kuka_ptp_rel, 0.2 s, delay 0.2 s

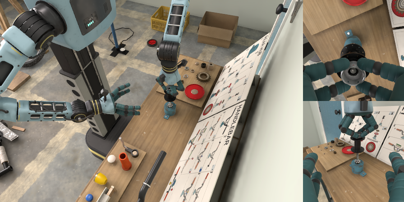R joints -39 65 -24 124 27 22 91, 320 -134 173, 63 76 -17, 77 -64 -1, 112, tips 19 -66 131, 19 66 131, -19 66 131, -19 -66 131. L joints 90 9 -113 86 -89 67 55, 441 -14 161, 1 0 -100, 92 -38 1, 9, tips 19 12 108, 19 -13 107, -19 -11 108, -19 11 107. Torso joints 821. Base. Camera 706 -572 905, -33 51 -80, 88 48 -7

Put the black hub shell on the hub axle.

L: PTP_REL {A1 -1.03, A2 -0.49, A3 -0.37, A4 -1.21, A5 -0.49, A6 -0.60, A7 -0.34}
L: GRIP(0.0)
